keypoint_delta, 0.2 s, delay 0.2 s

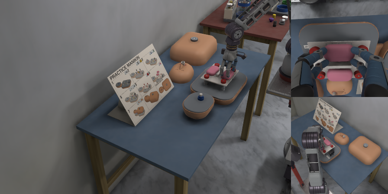R 427 976 1520, -2 100 1, -57 0 -82, 60, tips 18 -39 147, 18 37 145, -18 38 146, -18 -37 145. Base. Camera 1108, -3 60 80, 100 5 0

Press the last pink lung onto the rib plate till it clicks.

R499505501523499527485500474t500488501i500525502m500514501r500477504 B500500500
